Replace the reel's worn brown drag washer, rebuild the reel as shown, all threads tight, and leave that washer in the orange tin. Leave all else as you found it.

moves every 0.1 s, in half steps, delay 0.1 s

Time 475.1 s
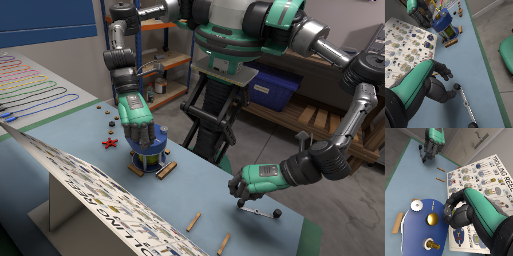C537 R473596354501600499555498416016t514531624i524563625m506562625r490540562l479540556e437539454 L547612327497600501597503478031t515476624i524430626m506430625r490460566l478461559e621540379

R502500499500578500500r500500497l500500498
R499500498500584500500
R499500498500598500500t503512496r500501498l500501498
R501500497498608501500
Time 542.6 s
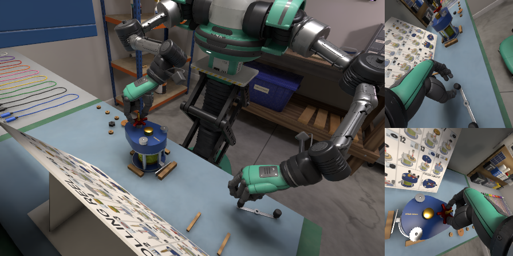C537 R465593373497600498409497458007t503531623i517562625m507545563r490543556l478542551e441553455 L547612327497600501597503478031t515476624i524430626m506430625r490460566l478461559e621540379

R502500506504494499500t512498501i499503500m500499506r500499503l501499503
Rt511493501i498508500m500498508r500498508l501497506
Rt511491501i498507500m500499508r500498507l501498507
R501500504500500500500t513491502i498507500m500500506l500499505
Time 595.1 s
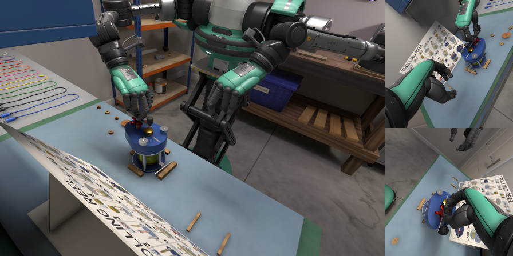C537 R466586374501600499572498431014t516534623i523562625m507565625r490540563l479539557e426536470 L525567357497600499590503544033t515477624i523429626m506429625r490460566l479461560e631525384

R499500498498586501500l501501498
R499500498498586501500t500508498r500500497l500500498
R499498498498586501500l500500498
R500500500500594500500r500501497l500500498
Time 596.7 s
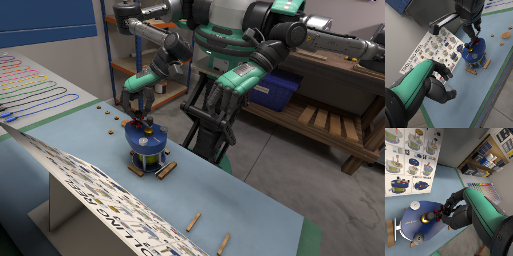C537 R466586373497600499402497479020t517529624i524563625m506566625r490541557l478541552e443537448 L525567357497600499590503544033t515477624i523429626m506429625r490460566l479461560e631525384

Rt499498499
R501498502500496500500
R501490502500462500500t500499501i500502501r500500503l501500502
R503484501500418500500t500499501r500500504l500500503e443474553
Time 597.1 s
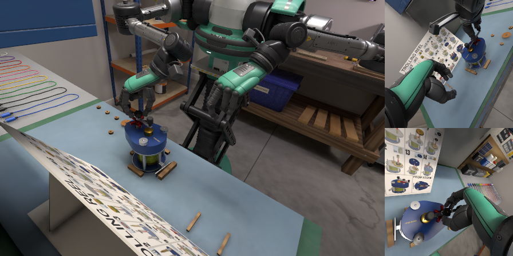C537 R466586373497600499403497478025t516527623i524566625m506569625r490541557l478541552e442537448 L525567357497600499590503544033t515477624i523429626m506429625r490460566l479461560e631525384

R501484502500394500500t499499501i500502500l500499503e431472575
R500488504500386500500t499499500r500500502e435482586
R500492504499386498500r500500502l500500502e444490587
R499498503499386498500t500499500r500500502l501500502e457492577
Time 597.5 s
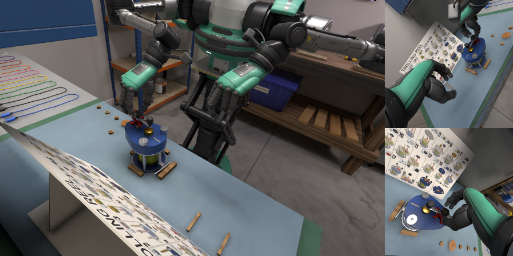C537 R466584373497600498432497427028t515526624i524568625m506569625r490541561l478540555e430532462 L525567357497600499590503544033t515477624i523429626m506429625r490460566l479461560e631525384

R498500501499394498500r500500502
R496496500499406498500r500500502l500500502e482486537
R498500501499414498500r500500502
R498498501499416496500r500500502l500500501
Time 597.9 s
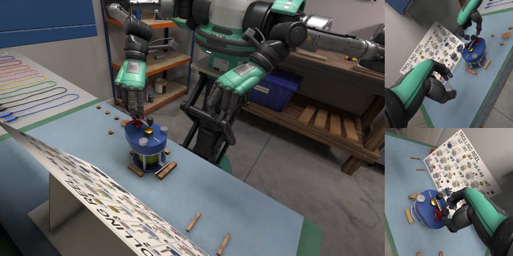C537 R466583374499600498512498401029t515525624i524569625m506569625r490541564l479540558e424530473 L525567357497600499590503544033t515477624i523429626m506429625r490460566l479461560e631525384

R498498501499416496500
R498500501499412498500l501499501
R500504500501404497500
R500508500501396497500
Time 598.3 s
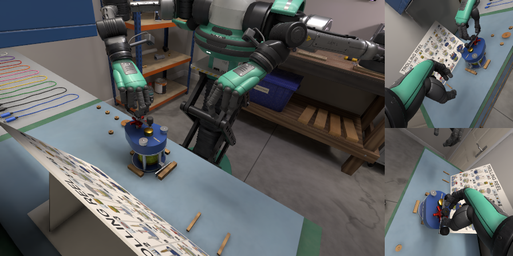C537 R466583374501600497562497421029t515525624i524569625m506569625r490541566l478540559e425534471 L525567357497600499590503544033t515477624i523429626m506429625r490460566l479461560e631525384

R502512499501390497500e561508409
R503510501501400497500t500503500i500497500m500496500
R503504501500442500500t500504500i500496500m500495500
R501500502501480502500t500504500i500496500m500495500
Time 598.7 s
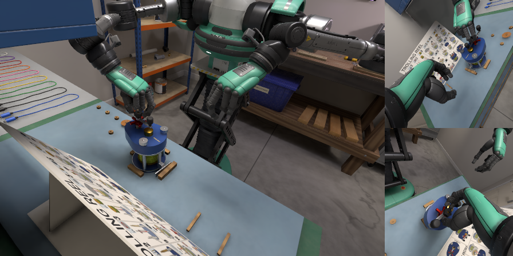C537 R466585374504600499600496494027t515526624i524568625m506568625r490541566l479539560e436537454 L525567357497600499590503544033t515477624i523429626m506429625r490460566l479461560e631525384

Rt500504500i500496500m500495500
R498500501500514500500t500504500i500496500
R499502498500558500500t500504500i500496500m500500499
R498502501501596502500t500503499i499500500m500497499e436502583
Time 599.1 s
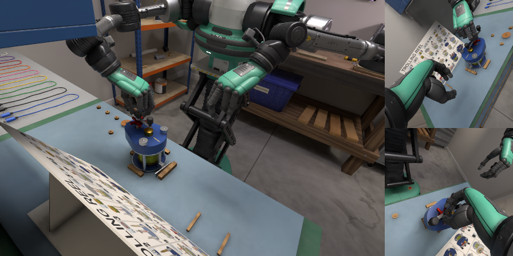C537 R466585374503600500600497502019t515529624i524563625m506564626r490541566l479539560e438537453 L525567357497600499590503544033t515477624i523429626m506429625r490460566l479461560e631525384

R499500503500606500500t501507498i499499499m500494498r500500498l500500498
R501498502498604501500t501510496i499496498m499491497r500500497
R500498500498596501500t501509497i499495498l501500497e467470558
R499498498497588499500i499495499m499490497r500500497
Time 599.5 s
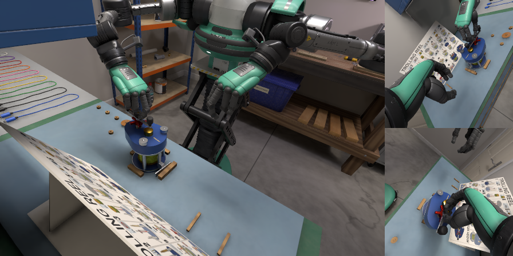C537 R466586374502600499580498441015t515533624i523562625m507564626r490541565l479539559e426536469 L525567357497600499590503544033t515477624i523429626m506429625r490460566l479461560e631525384

R499498498497584499500m500490496r500500497l501501497
R498498501498584501500i500495499m500491497
R500498500498584501500t499509498r500500497l500500498
R499500498500592500500l500500498
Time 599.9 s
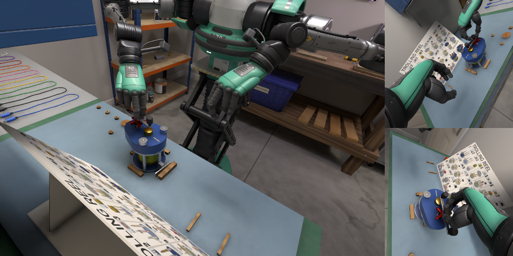C537 R466586374500600497521497402014t516533623i523561625m507563626r490540561l479540555e423530474 L525567357497600499590503544033t515477624i523429626m506429625r490460566l479461560e631525384

R501500497500604500500i499497499r500501497l500500498
R501500497498612501500
R501500497498614501500r499501498l500501498
R500500500501614502500e564512412
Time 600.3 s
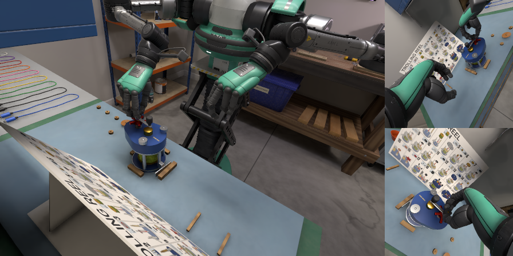C537 R466586373499600497450497414014t515532624i523560625m507563626r491541558l479540553e428532465 L525567357497600499590503544033t515477624i523429626m506429625r490460566l479461560e631525384

R498500501503614501500
R498500501501590502500t500505498i500498499m500496498
R499500503501544502500t500501500i500501500m500501500r500500501l500499501
Rt500499500
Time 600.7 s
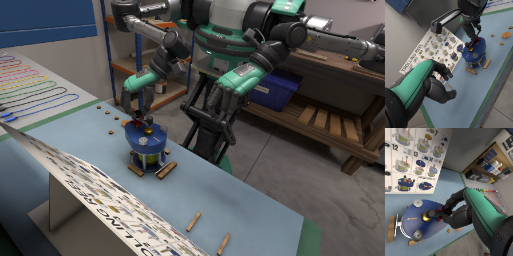C537 R466586372497600499404497474014t515532624i523560625m507562626r490541557l479541551e441536449 L525567356497600499590503544033t515477624i523429626m506429625r490460566l479461560e631525384

Rt500499500i500502500m500502500
R499496503500474500500t499498500i500502500m500502500
R501488502502430499500t499498500i500503500m500503500e451476545
R501484502500398500500t499495500i500505501m500505500r500500502l501500502e433470570
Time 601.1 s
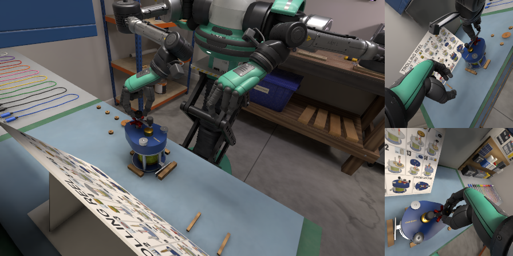C537 R466586373497600499404497472020t516529624i523563625m507565626r490541558l478540552e441536449 L525567357497600499590503544033t515477624i523429626m506429625r490460566l479461560e631525384

R501488504500386500500r500498503e431476586
R500494504499384498500t500498500i500503500r500499506l500499505
R499494503499384498500i500502500l500499503
R499498503499390498500l501499503e467490564
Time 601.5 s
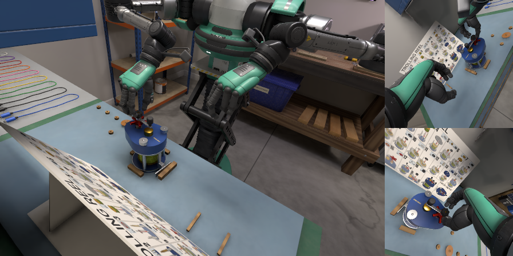C537 R466584373498600498452497413029t515525624i523567625m507569626r490540561l479539555e428531465 L525567357497600499590503544033t515477624i523429626m506429625r490460566l479461560e631525384

R498496501499402498500r500500502l501500502
R498496501499412498500m500499499r500500502
R498498501499414496500
R497498499499414496500l500500501
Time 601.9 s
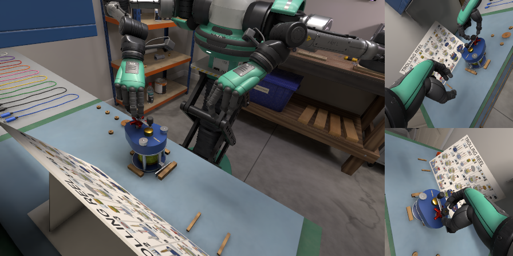C537 R466583374499600498515498401029t515525624i523569625m507569626r490540565l479539558e423530474 L525567357497600499590503544033t515477624i523429626m506429625r490460566l479461560e631525384

R499498498499412496500
R500502500499404498500
R500506500499396498500
R502510499499390498500
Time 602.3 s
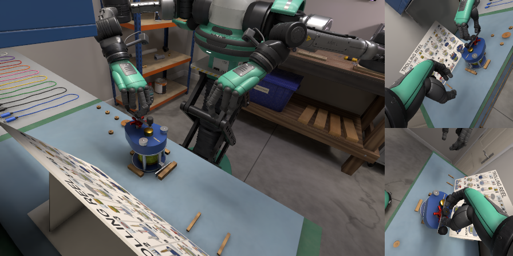C537 R466583374501600498577498437028t515525624i523569625m507568625r490540566l479539559e426535469 L525567357497600499590503544033t515477624i523429626m506429625r490460566l479461560e631525384

R502512499501394497500t500503500i500497500m500498500
R503508501501432497500t500505500i500495500m500496500
R503500501500474500500i500495500m500496500
Rt500504500i500495500m500496500
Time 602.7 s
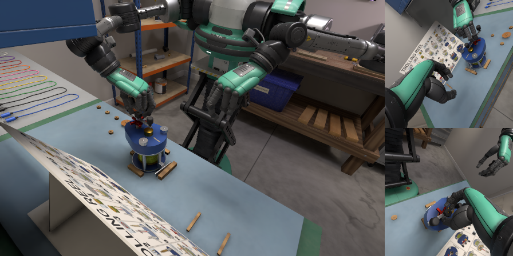C537 R466586374504600500600496500024t515528624i523566626m507566625r490540566l479539559e438538452 L525567356497600499590503544033t515477624i523429626m506429625r490460566l479461560e631525384

R499500503501508502500t500504500i500496500m500496500
R500500500501548502500t500502500i500499500m500499500e463500543
R499502498501588502500t501506498i500498499m499497499r500500499l500501499
R498500501500606500500t501511496i499496498m499495497r500500497l501500497e437492590
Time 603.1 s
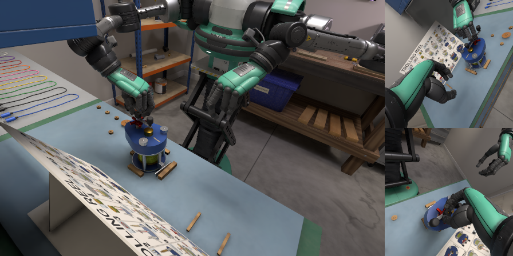C537 R466586374502600500599498488017t515530625i523561626m507564626r490540566l479539559e436537455 L525567357497600499590503544033t515477624i523429626m506429625r490460566l479461560e631525384

R499500503497606499500t501511496i499495498m499494497l501500497
R500500500497598499500t501510497i499494498m500493497r500500497l501501497
R500498500497590499500i499493498m500492497r500500497l501500497
R499498498498586501500r500500497l500500498
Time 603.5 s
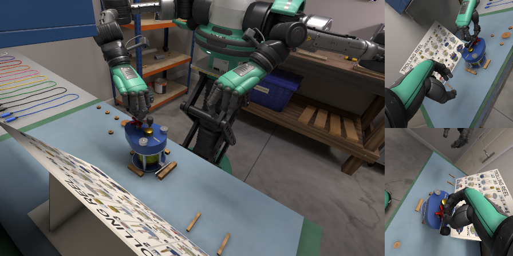C537 R466586374501600498565498424015t515533623i524561625m506564625r490540563l479539556e425535471 L525567357497600499590503544033t515477624i523429626m506429625r490460566l479461560e631525384

R499498498498584501500r500500497l500500498
R499498498498584501500r500501497l500501498
R500500500498590501500
R499500498500600500500
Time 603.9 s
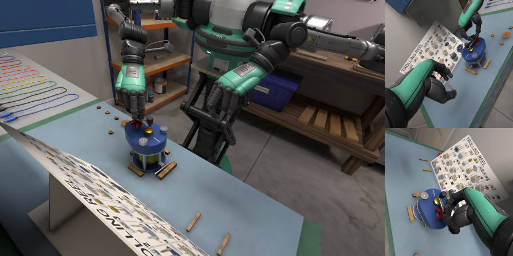C537 R467586374500600497509497400014t516533624i524561625m506564625r490540559l479540553e424531474 L525567357497600499590503544033t515477624i523429626m506429625r490460566l479461560e631525384

R499498498500610500500m500493498r500501498l500501499
R499500498498614501500
R499500498499616503500e560512414
R497500499501614502500t500510497r499501499l500501499
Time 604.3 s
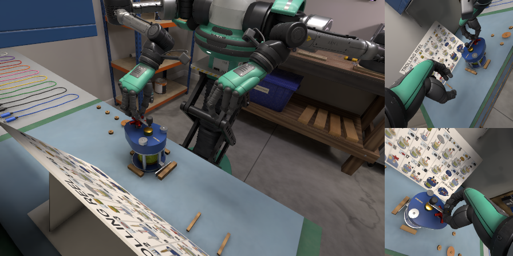C537 R466586373499600497436497423014t516532624i524560625m506563625r490541557l479541552e430534461 L525567357497600499590503544033t515477624i523429626m506429625r490460566l479461560e631525384

R498500501503596501500t500507498i499497499m500496498r500501500
R499500503503554501500t500502500i500499500m500499500r500500501l500500501
Rt500499500i500501500m500501500r500499500l500499501
Ri500502500m500502500
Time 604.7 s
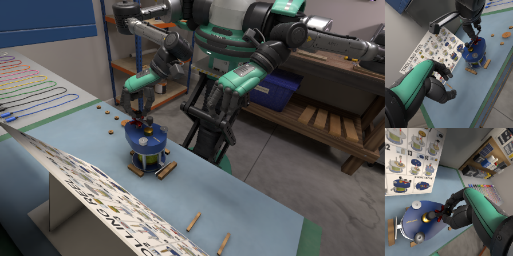C537 R466586372497600499402497478016t516531624i524560625m507563625r490542557l478542551e442537448 L525567356497600499590503544033t515477624i523429626m506429625r490460566l479461560e631526384

Rt500499500i500503500m500503500
Rt500499500i500503500m500504500
Rt500497500i500503500m500504500
R499498498500500500500t500497499
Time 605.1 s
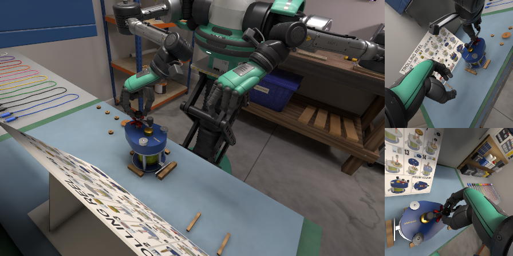C537 R466586373497600500402497479021t516528624i524564625m507566625r490541557l478541552e443537448 L525567357497600499590503544033t515477624i523429626m506429625r490460566l479461560e631526384

R500498500t500498500i500503500m500501500r500500502l501500501
R502496499499482498500r500500504l501498503
R502490499499440498500i500502500r500499503l501498506e456480541
R501486502499404498500t499499500r500499506e434472567
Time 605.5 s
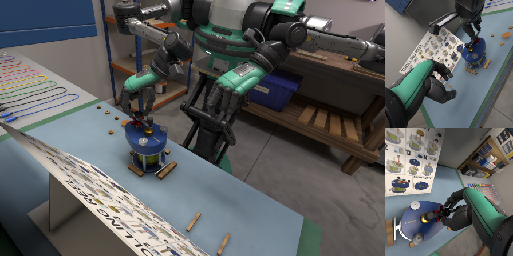C537 R466586373497600499403497474027t516526624i524567625m507569625r490541559l479540553e442537448 L525567357497600499590503544033t515477624i523429626m506429625r490460566l479461560e631526384

R500488504500388500500i500501500e432478583
R500494504500384500500r500500504l500500502e440488586
R499496503499384498500
R499498503499390498500r500500502l500500501e464494568
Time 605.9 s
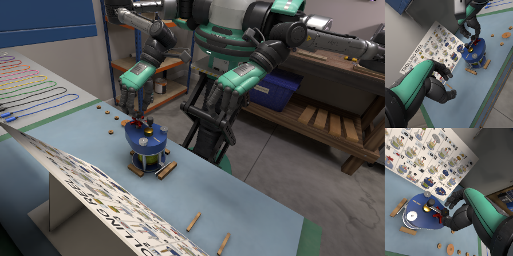C537 R466584373498600498448498414029t515525624i524568625m507569625r490540564l479539558e429532464 L524567357497600499590503544033t515477624i523429626m506429625r490460566l479461560e631525384

R498496501499402498500e477484546
R498498501499410498500
R498500501499414496500
R497498499499416496500
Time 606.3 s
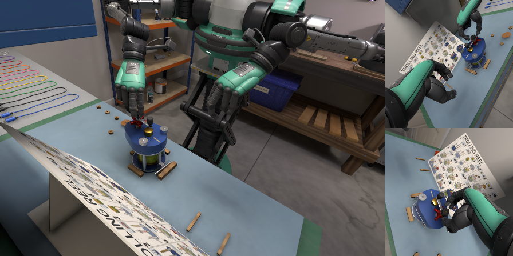C537 R466584374499600498520499402029t515525624i524568625m507569625r490540566l479539559e423530473 L525567357497600499590503544033t515477624i523429626m506429625r490460566l479461560e631525384

R497498499499414498500
R500502500501408497500
R500506500501400497500
R500510500501394497500e552514419
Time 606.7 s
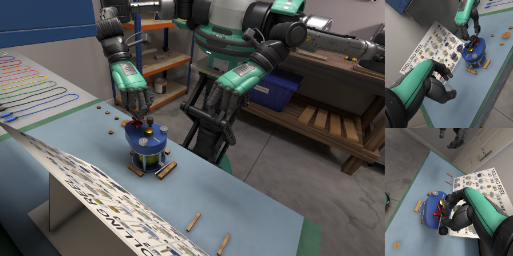C537 R466584374501600499574498433029t515525624i524568625m507569625r490540566l479539559e426535469 L525567357497600499590503544033t515477624i523429626m506429625r490460566l479461560e631525384

R500512500499390498500m500499500e569500404
R503508501499420498500t500504500i500496500m500495500
R503502501500464500500
Rt500504500i500496500m500495500
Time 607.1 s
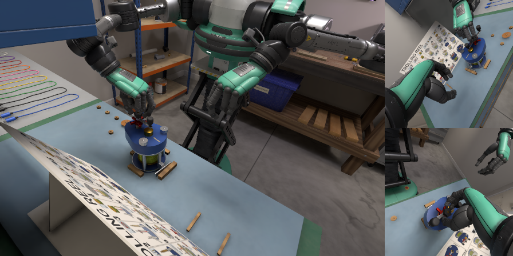C537 R466586373503600500600497494028t515525624i524568625m507568625r490540566l479539559e438537453 L524567357497600499590503544033t515477624i523429626m506429625r490460566l479461560e631525384

Rt500503500i500496500m500496500
R500500500501534502500t500503500i500496500
R499500498501580502500t500503500m500500499
R498500501500604500500i499500500m500498499e433498591
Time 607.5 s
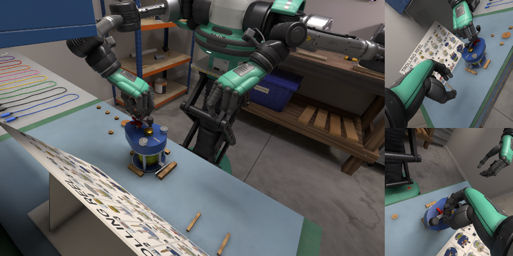C537 R466586373502600500600498493018t515529624i524562625m507563626r490540566l479539559e437537454 L525567357497600499590503544033t515477624i523429626m506429625r490460566l479461560e631525384

R499500503500606500500t501506498i499499499m499495498r500501498l500501499
R499498503498600501500t502510497i499496498m499491497r500500497l501500497
R500498500497592499500i499495498r500500497l501501497
R500498500497586499500i499494499m500491497r500500497
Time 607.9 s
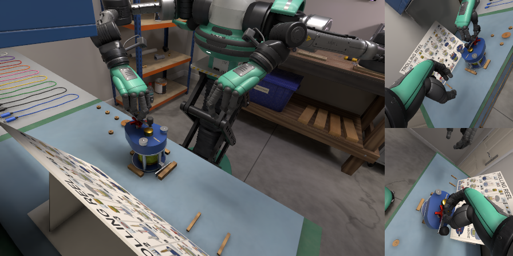C537 R466586373501600500575499433016t515532624i523562625m506564626r490540565l478539559e426535470 L525567357497600499590503544033t515477624i523429626m506429625r490460566l479461560e631525384

R500498500498584501500t500509498r500500497l501500498
R500498500498584501500r500500497l500500498
R500498500498586501500i499495498r500500497l500500498
R502500499498598501500t500509497r500500497l500500498
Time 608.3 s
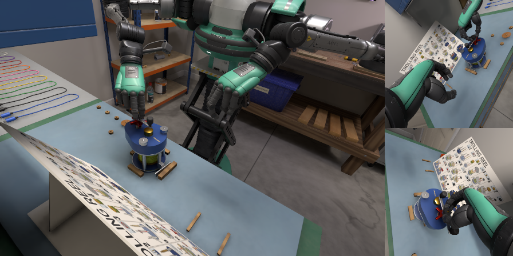C537 R466586373501600498521498402014t516532624i523561625m506563625r490540561l479540555e424530473 L525567357497600499590503544033t515477624i523429626m506429625r490460566l479461560e631525384

R501500497500608500500
R501498497500614500500r500501498l500501498
R499498498501616502500e557508415
R497498499501614502500
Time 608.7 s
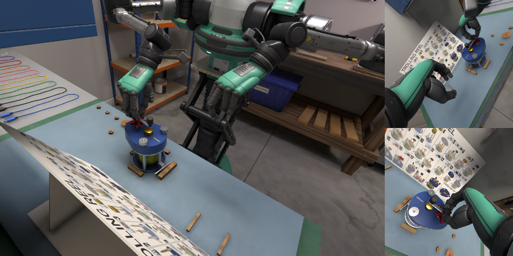C537 R466586373500600498441498419015t515532624i523561625m506562625r491540558l479540553e430533462 L525567357497600499590503544033t515477624i523429626m506429625r490460566l479461560e631525384

R498498501501606502500t500508498i500497499m500495498
R498498501501568502500t500503499i500499500m500499499
Rt500501500i500501500m500501500
Rt500499500i500502500m500501500
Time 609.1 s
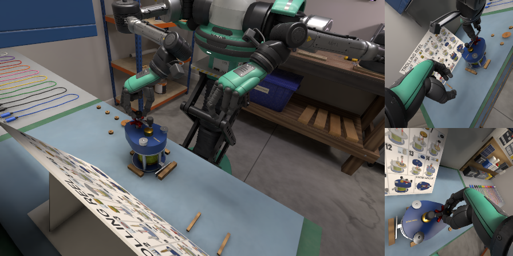C537 R466586372498600499403497477015t515530624i524560625m507562625r491541557l479541552e442536448 L525567356497600499590503544033t515477624i523429626m506429625r490460566l479461560e631525384

R499498503500492500500t501499500i500503500m500502500e493490505
R501492502500454500500t500499500i500503500m500503500e468480528
R503486501500412500500t500497499i500504500m500505500e440476560
R501488504500390500500t500497500r500500501l500500501e432480578
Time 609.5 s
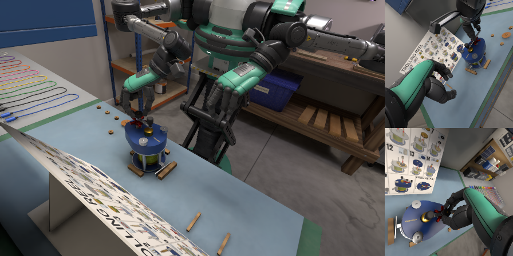C537 R466586373498600499404497473020t516528624i524563625m506564625r491541557l479541552e440534450 L525567357497600499590503544033t515477624i523429626m506429625r490460566l479461560e631525384

R500492504500384500500i500503500m500503500r500500503l500500502e437486585
R500494504501384497500i500502501r500500504l500499503e446492586
R501496502501386497500i500502501
R500498500499396498500l501498503e474486553
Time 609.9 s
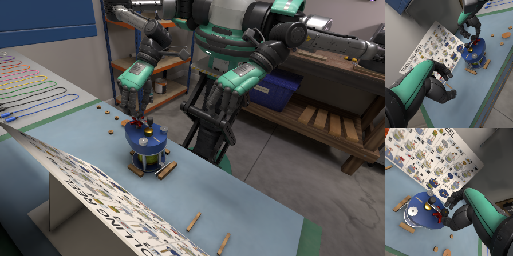C537 R466584373499600499461498408028t515525624i524567625m506568625r491541560l478540554e427531466 L525567357497600499590503544033t515477624i523429626m506429625r490460566l479461560e631526384

R498498501497408497500i500501500r499500502l501498503
R498496501497414497500
R498498501499414498500r500500502l500500502
R498498501499414498500r500500502
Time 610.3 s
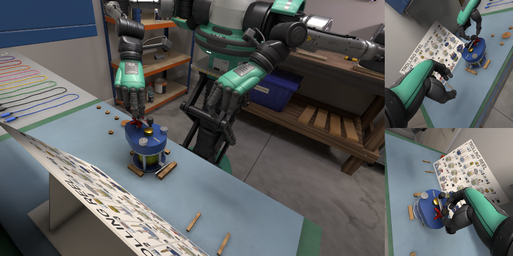C537 R466584374500600498522498403028t515525624i524568625m506569625r490541562l479538557e423529474 L525567357497600499590503544033t515477624i523429626m506429625r490460566l479461560e631525384

R500502500501408497500r500500502
R500506500501400497500r500500502l500501501
R502508499500392496500
R502512499499388498500
